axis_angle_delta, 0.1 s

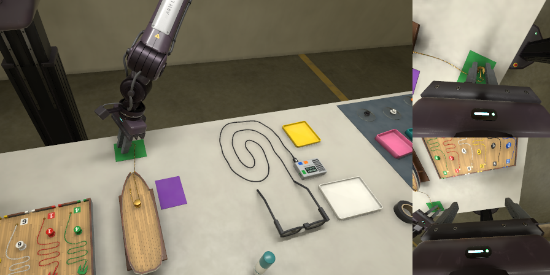R 443 26 235, 0 0 -100, 0 -100 0, 110. L 320 301 17, 13 -28 -95, -91 -41 0, 17. Camera 856 360 650, -63 23 -74, 23 97 10

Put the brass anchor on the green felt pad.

right position: 0.0 0.0 0.0; rotation: 0.70 -0.65 0.28 0.1
left position: 0.0 0.0 0.0; rotation: 0.64 -0.73 0.22 0.1; gripper: 3.2
